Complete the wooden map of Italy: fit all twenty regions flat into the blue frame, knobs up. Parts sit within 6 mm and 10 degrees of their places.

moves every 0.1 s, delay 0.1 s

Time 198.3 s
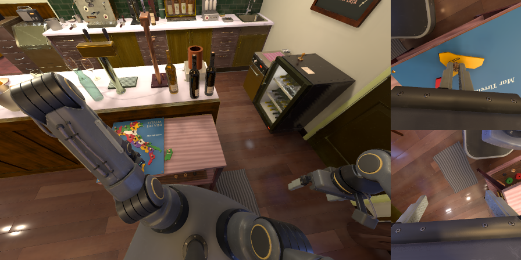C553 R600622274500600500404500528110e577540203 L420685318500600500407500537010e422549308

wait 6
L500500500500500500510
L500500500500500500509
hold
hold
hold
L500499499
L500498499
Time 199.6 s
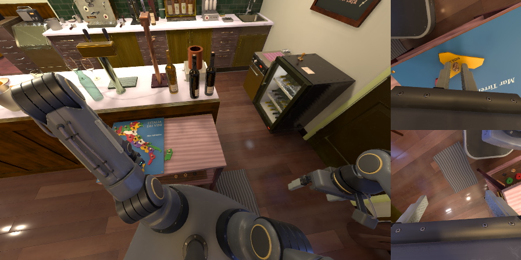C553 R600622274500600500404500528110e577540203 L420685318500600500407500537019e422549309

L500493499
L501488500
L503482501
L509481505500500500508
L519486512500501500500
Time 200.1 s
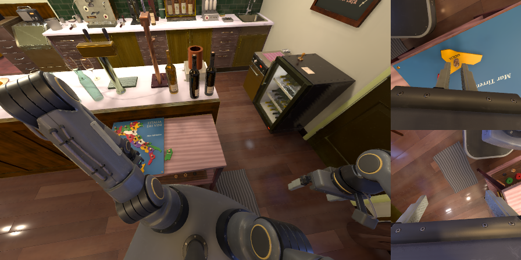C553 R600622274500600500404500528110e577540203 L421680319500600500407500536019e423546304

L530492520
L540497527
L546499531
L549500533500501500500
L549500532
